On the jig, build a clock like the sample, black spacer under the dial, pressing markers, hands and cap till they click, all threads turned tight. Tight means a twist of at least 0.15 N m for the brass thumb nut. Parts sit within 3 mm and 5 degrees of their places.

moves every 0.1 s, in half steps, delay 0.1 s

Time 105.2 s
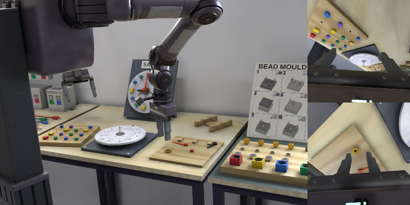C515 R503628580499600500445500584036e534511531 L415607669526584452588500548110e351506658

R506526492502490499500e497524497
R503510497e499512498
R500502497500500500500
hold
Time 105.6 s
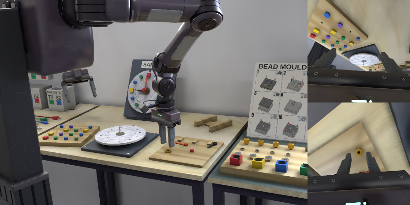C515 R504632579500600500441500581036e534514531 L414607669526584452588500548110e350507658

hold
hold
R499514498500498500500
R499530498
R500530497
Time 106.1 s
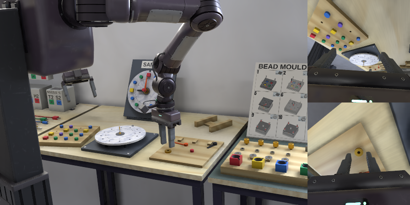C515 R504634579500600500441500581036e534516532 L414607669526584452588500548110e351507658

R500520497e496522498
R500510497
hold
hold
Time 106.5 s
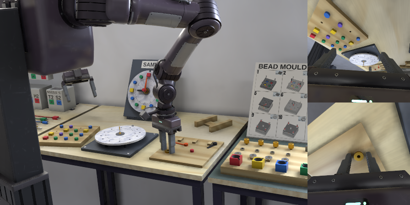C515 R504638579500600499441500581036e533519531 L415607669526584452588500548110e351506658

R499498498502500499464
hold
R500500497
hold
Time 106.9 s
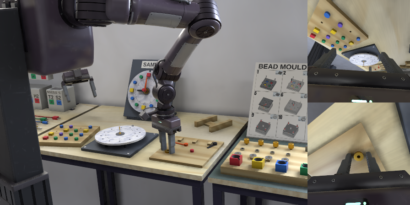C515 R504638579500600500441500581029e533519531 L414607669526584452588500548110e351506658

hold
hold
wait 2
R500488497
R500476497500498500500
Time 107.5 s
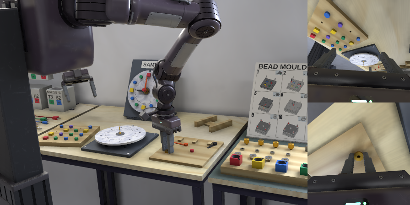C515 R504638579500600500441500581023e533519531 L414607669526584452588500548110e351506658

R497468500500494500500
R494464502500488500500
R486460509500472500500
R480458514500454500500
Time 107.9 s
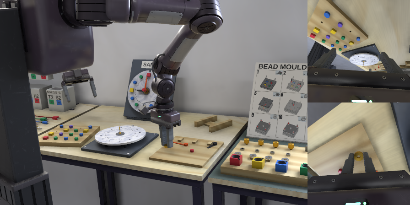C515 R503631580500600500435500576023e534514531 L415607669526584452588500548110e351506658

R468460521498440501500
R459464526498430501500
R457470530500422500500e480466555
R456474531501416502500 Le507498502
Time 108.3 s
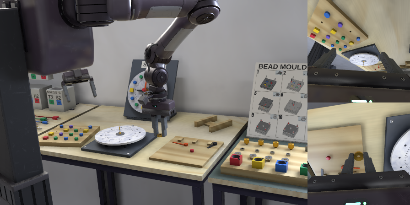C515 R495622586500600500407500536023e531507541 L414607669526584452588500548110e351507658

R453480534501414502500
R453484534501412502500
R451486532500408500500
R451488535500408500500
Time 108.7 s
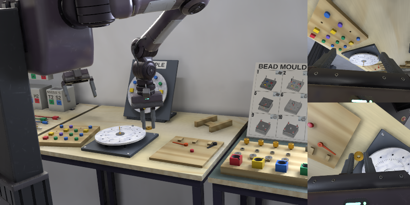C515 R485618594500600500405500469023e524501553 L414607669526584452588500548110e351506658

R449492536501408502500
R449494536501410502500
R451496535501414502500
R451498532501418502500
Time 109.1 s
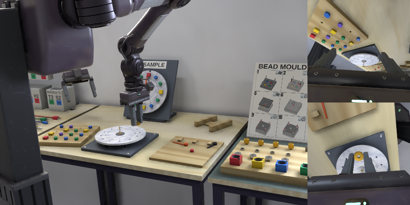C515 R474617603499600500447499415023e513497565 L414607669526584452588500548110e351506658

R450502533503422500500
R453506534502428499500e455520534
R457508530500442500500e474544522 Le507500502
R463510525501456502500e481546515 Le508496504
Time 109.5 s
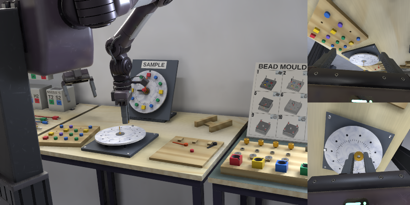C515 R463618611500600500502500400023e504501572 L414607669526584452588500548110e350506658

R476514517501474502500e485538510
R485516507500488500500e486532509
R491508502
hold
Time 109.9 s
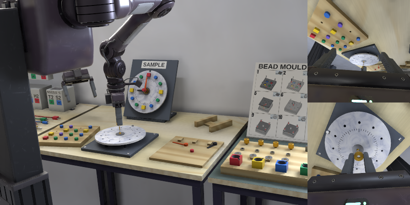C515 R458621614499600500519500402023e502507574 L415607669526584452588500548110e351506658

hold
hold
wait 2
R502498496
hold
